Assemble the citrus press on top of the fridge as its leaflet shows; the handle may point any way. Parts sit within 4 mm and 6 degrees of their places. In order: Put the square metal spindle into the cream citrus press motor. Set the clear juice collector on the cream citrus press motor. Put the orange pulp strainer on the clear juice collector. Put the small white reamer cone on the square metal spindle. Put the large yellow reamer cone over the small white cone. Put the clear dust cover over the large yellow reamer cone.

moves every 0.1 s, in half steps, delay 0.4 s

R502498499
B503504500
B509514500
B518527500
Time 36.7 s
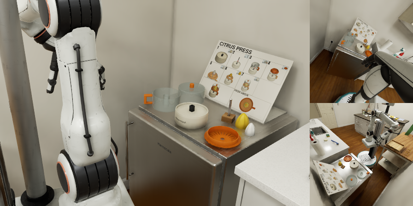C526 R435610507500600500593500538136t521485675i530648677m506649678r482650673l460647646e463526405

B525537500
B529543500
B530544500
B528541501
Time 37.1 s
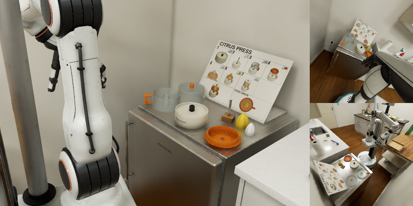C526 R436609510500600500593500538136t521485675i530648677m506649678r482650673l460647646e463526408

B522533501
B514521500
hold
R500498494
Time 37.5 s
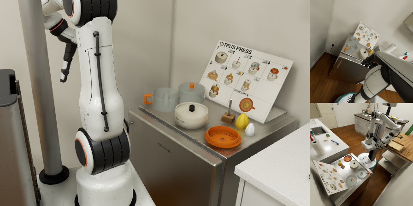C526 R440610531500600500593500538136t521485675i530648677m506649678r482650673l460647646e468526429

hold
hold
hold
hold
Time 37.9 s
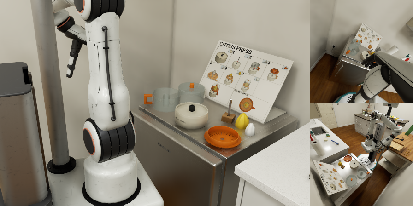C526 R443610543500600499593500538136t521485675i530648677m506649678r482650673l460647646e470526441

hold
hold
Ri498500500m500488500r500497501
Ri496500500m500457491r500465500l501486506
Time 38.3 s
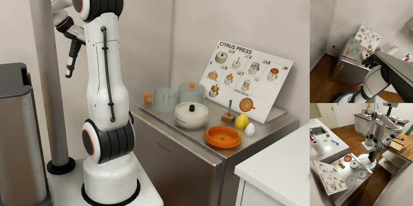C526 R442610543500600500593500538136t521485675i530648677m506649678r482650673l460647646e470526440

Ri493500499m501425462r501423476l505444506
Ri494500499m503431441r503418439l510413476
Rm506461441r503447429l508429440
Rm504488469r503484452l504466438
Rm500497487l501497463
Rm500499495l501500491
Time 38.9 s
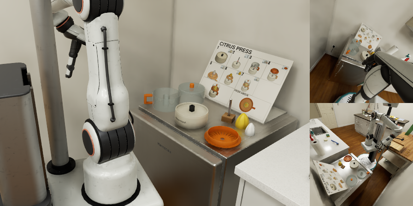C526 R442610543500600500593500538127t521485675i527648677m505618673r482627674l461638650e470526440

Rm499500496r500500497l501500497
R504498499t500502501i499491502r500501495l500501497
R516492502500498500500t500507501i499485502
R534486504500496500500t500512501i500482501
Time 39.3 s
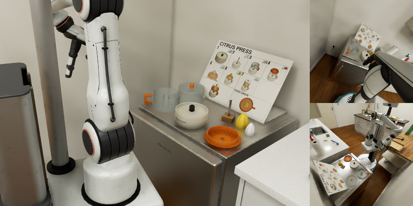C526 R442610543500600500593500538100t521484675i522648676m510562610r486556600l469554592e470526441

R562490509500494500500t500514501i500487500
R589498516502490499500i500488500
R605506518502488499500i500487501
R607510518502488499500t500502498i500487500
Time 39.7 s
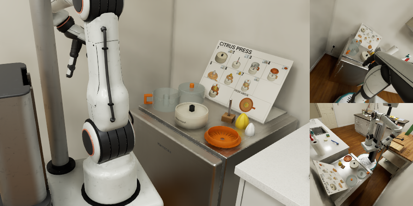C526 R444609543501600499592500538093t521486676i521639678m509562606r486557595l470555585e470526440

R607512518502488499500t500508499i500488500
R609514519503488497500t500511500i500489500
R609518519505490497500t500512500i500488500
R607520518505490497500t500512500i500488500
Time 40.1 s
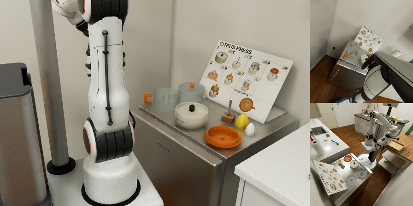C526 R461609546500600499589500545070t522501677i521621678m509562606r486557594l469556585e474526433

R605518518503490495500t500511500i500489500
R605518518503488495500t500511500i500495500
R605522518505488497500t500511500i500496500
R607522516505490497500t500511500
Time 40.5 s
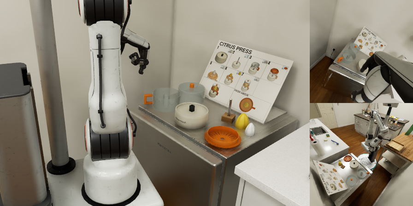C526 R484613551500600500585500553051t522511677i522606678m509562605r486557594l469556585e474526429

R607522516503490495500t500512500
R605522518503490495500t500503500i500495499
R605524518505490497500t500512497i501485496m500500497r500500497l501500498
R607524518505488497500t499503500i499500500m500500501r499500500l501500500
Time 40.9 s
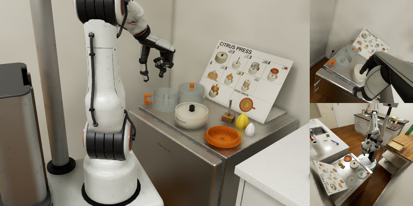C526 R507618555500600500579500561033t522525677i522597678m509562605r486557594l469556585e473526431

R609524517503488495500t500507499i500497499m500500499r500500499l500500499
R607524518503490495500t500498502i499509502m500500502r500500501l500500501
R605526518505490497500
R607526518505490497500t500498501
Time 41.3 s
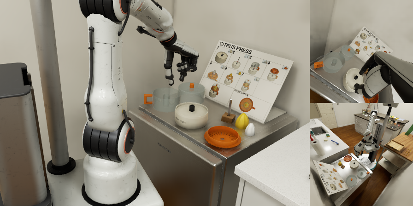C526 R527622559501600501575499567022t522534677i522593678m509562605r486557594l469556584e475526440

R607526518503490497500
R603528517503488497500
R603530517503488497500
R599530516505490497500
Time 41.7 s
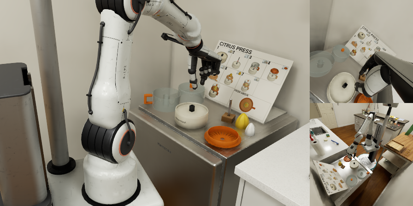C526 R553629564501600502567498574018t521538677i522593678m509562605r486557593l470556584e483528452

R577528513505494497500
R554524507503496497500
R526512504503498497500
hold
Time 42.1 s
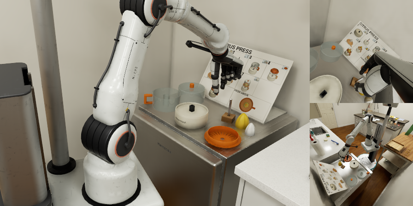C526 R576636568502600502560497580019t521538677i522595678m509562606r486557594l470556584e497534463

hold
hold
R499498498
hold
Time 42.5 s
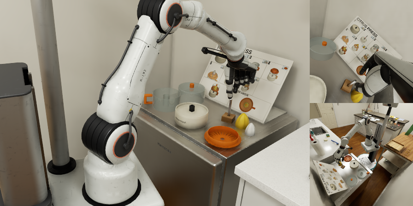C526 R589641570502600504556496582019t521538677i522595678m509562606r486557594l470556584e506539469

hold
R497496495
hold
hold
hold
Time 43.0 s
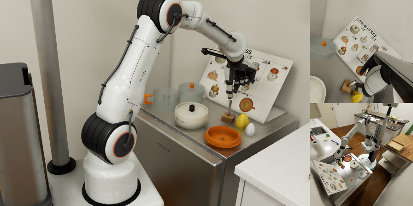C526 R589641571503600504557495582019t521538677i522595678m509562606r486557594l470556584e505539469

R497512497
R493528496
R493538496
R495538497500498500500
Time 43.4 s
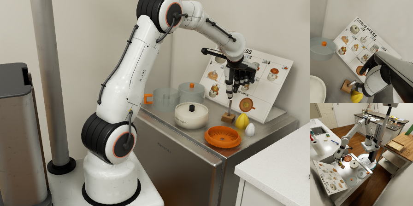C526 R589641570503600504557495582019t521538677i522595678m509562606r486557594l470556584e505539468

R499530496
R499522496500500500500
R499508498
hold
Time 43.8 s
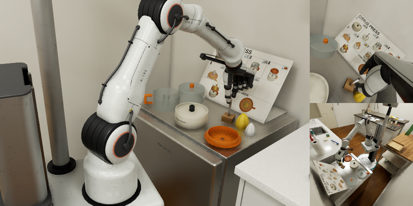C526 R588648570503600504556495582019t521538677i522595678m509562606r486557594l470556584e506540469

R499498498
hold
Rt500505500i500497500
Rt500507500i500495500
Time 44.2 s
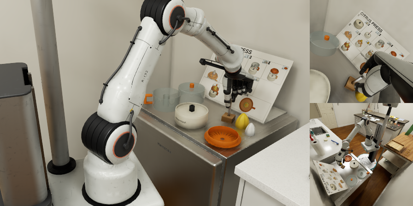C526 R588652570503600504556495583019t521538677i522595678m509562606r486557594l470556584e507541471

Rt500507500i500495500
Rt500506500i500495500
Rt500505500i500494500
Rt499505500i500494500
Rt500505500i501494500
Rt500505500i501494500
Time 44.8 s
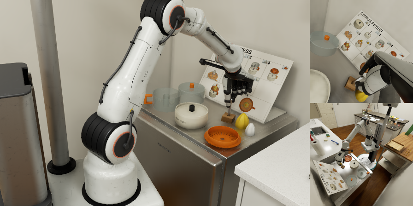C526 R588652570503600504556495583012t522543677i522592678m509562606r486557594l470556584e507541471

Rt500506500i501494500
Rt500506500i500494500
Rt500502499i500498499
Rt501508497i501492497m500500498r500500499l500500499
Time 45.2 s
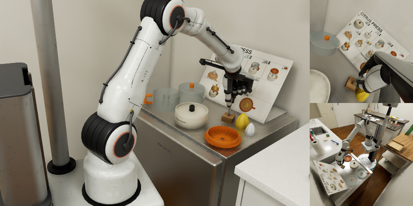C526 R588652570503600504556495583002t521550677i522585678m509562606r486557594l470556584e507541471

Rt502515494i503485494m500499495r500500496l501500496
Rt502519493i503481493
Rm500500495r500500496l501501496
Ri503481493m500500495r500500496l501501496
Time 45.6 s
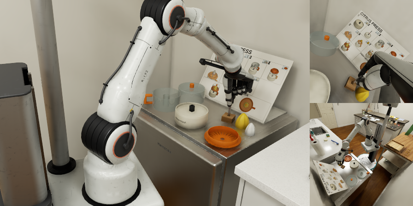C526 R588652570503600504556495583000t521554678i523580679m509562606r486557594l470556584e507541471

Rr500500496
Rm500500496r500501496l500501497
Rm500500496r500501496l500501497
hold
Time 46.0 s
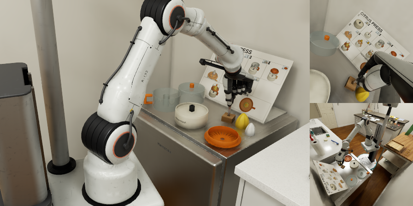C526 R588652570503600504556495583000t521556676i523579678m509561600r486557589l470556580e507541471

Rm500500496r499501496l500501497
R499494498
R499476498m500501497r499502498l500501498
R499458498
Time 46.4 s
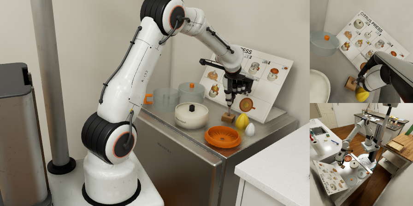C526 R588652570503600504556495583000t521555676i523579678m509562595r486558584l470558576e507541471

R495454497500502500500m500502498r500502499
R485458494500504500500
R461456492500510500500
R437456488500516500500
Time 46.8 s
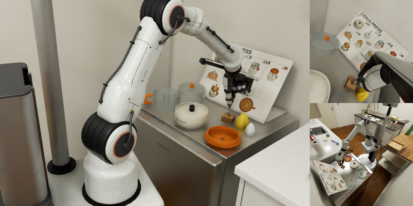C526 R587651570503600504556495583000t521555676i523579678m509562592r486558581l469559573e507540470

R421458487500522500500
R417462486498522500500
R413466485498522500500
R411470484498524500500
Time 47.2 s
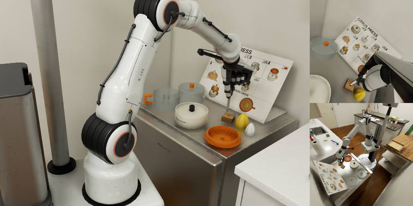C526 R584641569503600504559495580000t521555676i523579678m509564590r486560580l469559572e502537467

R411474486498524500500
R413478487498524501500
R431490487498520501500
R453502490498512501500
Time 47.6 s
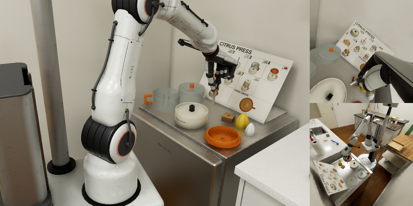C526 R566633567504600504572494569000t521555676i523579678m509564590r486560580l469559572e488530458

R474506496498506501500
R492504498
hold
hold
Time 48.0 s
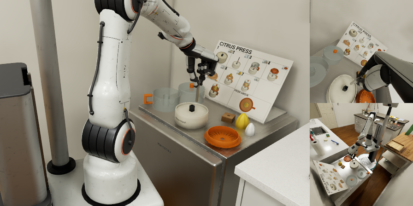C526 R550628565506600504582493557000t521555676i523579678m509564590r486560580l469559572e480528451

R499498498
R499500498
R497502497500498500500
R499506498
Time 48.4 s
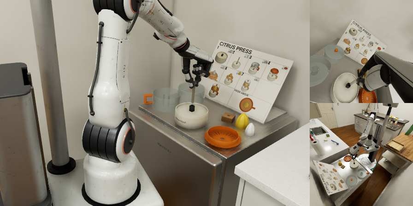C526 R545629564506600503585494553000t521555676i523579678m509564590r486560580l469559572e480528451

R499508498
R499510496
R499508496
R500508498
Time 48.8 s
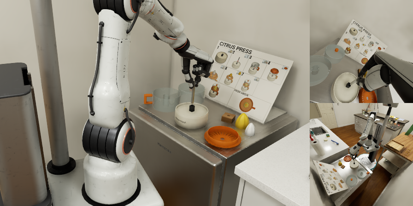C526 R545629564506600503584494553000t521555676i523579678m509564590r486560580l469559572e480528451

R500508498
R500508498
R500508498
R499508498
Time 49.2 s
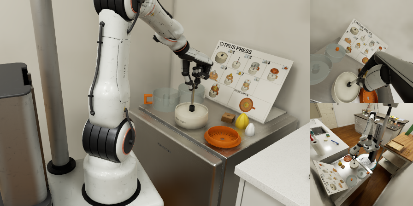C526 R545632564506600503584494554000t521555676i523579678m509564590r486560580l469559572e480528452

R499508498
R499508498
R500510498
R500508498
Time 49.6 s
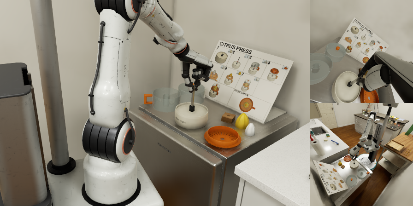C526 R545634564506600503584494554000t521555676i523579678m509564590r486560580l469559572e480528453

R500508498
R499508498
R499510496
R499508496
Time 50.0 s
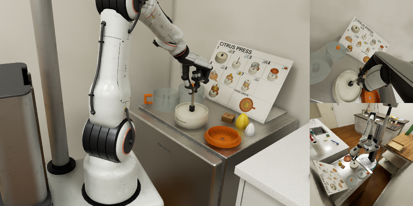C526 R545637564506600503584494554000t521555676i523579678m509564590r486560580l469559572e481528454

R500508498
R500508498
R499498496
R499498496
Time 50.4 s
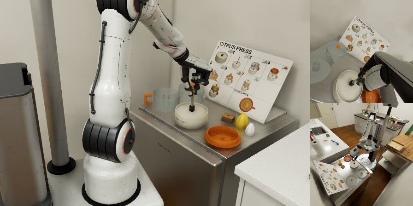C526 R545639564506600503584494554000t521555676i523579678m509564590r486560580l469559572e481529455

hold
hold
hold
hold
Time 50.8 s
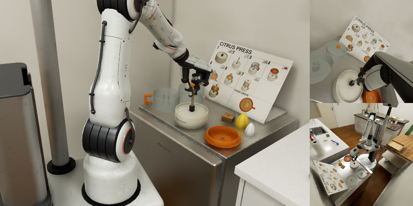C526 R545639564506600503584494554000t521556676i523579678m509564590r486560580l469559572e481529455

Rt502511497i502489496
Rt500502499i500498499
Rt500499500i500501500
Rt500499500i500501500
Rt500498500i500502500
Rt500498500i499502500
Rt500492500i499508500m500498504r500499502l500499502
Rt500487500i498513500m500497506r500496505l500499505
Ri499511500m500499511r500498508l500498504
